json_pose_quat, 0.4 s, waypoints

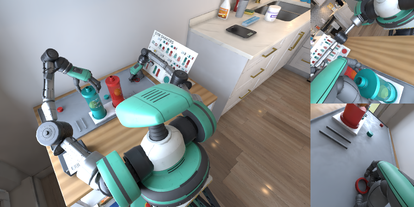R 701 -245 1, -1 0 -100, 12 99 0, 30, tips 16 16 107, 16 78 107, 7 43 74, -10 41 66, -22 39 59. L 568 115 220, 0 -1 -100, 57 82 -1, 77, tips 15 -1 124, 24 -93 126, 6 -93 125, -10 -43 56, -22 -42 51. Base. Camera -116 193 786, 53 -39 -75, -61 -79 -2
{"right": {"position": [0.701, -0.245, 0.001], "rotation": [0.002, -0.058, -0.998, 0.002], "gripper": 0.030, "thumb": [0.016, 0.016, 0.107], "index": [0.016, 0.078, 0.107], "middle": [0.007, 0.043, 0.074], "ring": [-0.010, 0.041, 0.066], "little": [-0.022, 0.039, 0.059]}, "left": {"position": [0.568, 0.115, 0.220], "rotation": [0.002, 0.298, 0.955, -0.004], "gripper": 0.077, "thumb": [0.015, -0.001, 0.124], "index": [0.024, -0.093, 0.126], "middle": [0.006, -0.093, 0.125], "ring": [-0.010, -0.043, 0.056], "little": [-0.022, -0.042, 0.051]}, "base": [0.000, 0.000, 0.000]}

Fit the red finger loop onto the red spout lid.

{"right": {"position": [0.701, -0.245, -0.001], "rotation": [0.003, -0.058, -0.998, 0.001], "gripper": 0.031, "thumb": [0.016, 0.014, 0.107], "index": [0.016, 0.078, 0.108], "middle": [0.006, 0.043, 0.074], "little": [-0.021, 0.039, 0.059]}, "left": {"rotation": [0.002, 0.083, 0.997, -0.002], "gripper": 0.089, "thumb": [0.015, 0.005, 0.124], "index": [0.024, -0.099, 0.126], "middle": [0.006, -0.099, 0.125], "ring": [-0.010, -0.041, 0.061], "little": [-0.021, -0.040, 0.056]}}
